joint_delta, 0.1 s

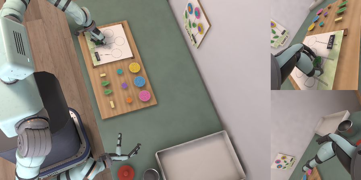R joints -27 25 16 137 56 -33 105, 371 -327 201, 73 68 5, 64 -67 -38, 81, tips 13 -10 103, 18 89 104, 3 90 105. L joints 46 74 -68 107 82 -36 15, 441 265 35, -8 -2 -100, -76 65 5, 12, tips 14 -21 91, 15 -55 91, 5 -36 58. Torso joints 279. Base. Camera 181 -541 1465, 22 31 -92, 92 -39 9

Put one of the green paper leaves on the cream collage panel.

L493490507532356446638498t500498500i500501499m500500500 B500500500
